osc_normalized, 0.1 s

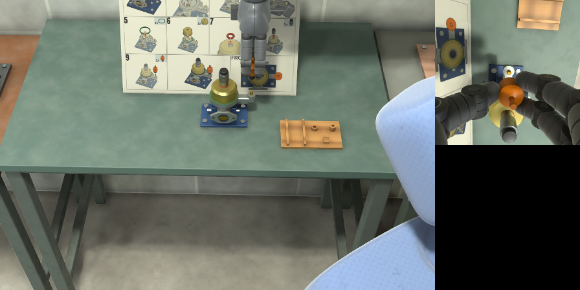R 753 17 165, -6 2 -100, -95 32 6, 14, tips 0 -19 176, 15 18 177, -15 18 178. Base. Camera -232 378 1070, 64 -18 -75, -28 -96 -1

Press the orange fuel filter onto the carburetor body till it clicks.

[-0.003, 0.000, -0.040, 0.000, 0.000, 0.000, 1.00, 0.000, 0.000, 0.000, 0.000, 0.000, 0.000, 0.000, 0.000, 0.000, 0.000, 0.000, 0.000]
